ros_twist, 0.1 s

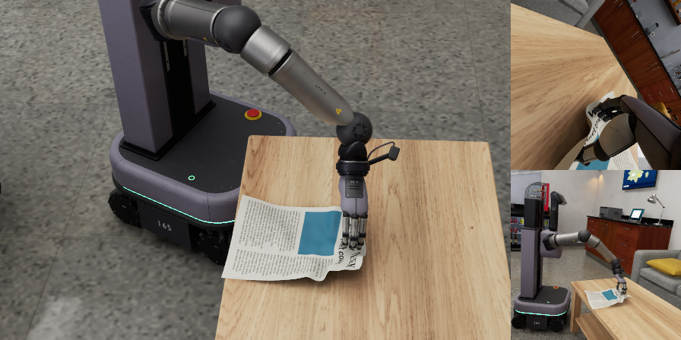R 607 -311 478, -5 -4 -100, 51 -86 1, 66, tips 13 0 104, 18 79 105, 3 78 105, -10 79 102. Camera 1108 -1379 1699, -42 61 -67, 85 53 -5

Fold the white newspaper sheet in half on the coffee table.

twist: {linear: {x: 0.006, y: -0.010, z: -0.060}, angular: {x: -0.06, y: -0.04, z: -0.01}}
gripper: {position: 0.077}
thumb: {thumb_x: 0.000, thumb_y: -0.077, thumb_z: -0.004}
index: {index_x: 0.000, index_y: 0.079, index_z: 0.000}
middle: {middle_x: 0.000, middle_y: 0.085, middle_z: 0.000}
ring: {ring_x: 0.000, ring_y: 0.092, ring_z: 0.000}
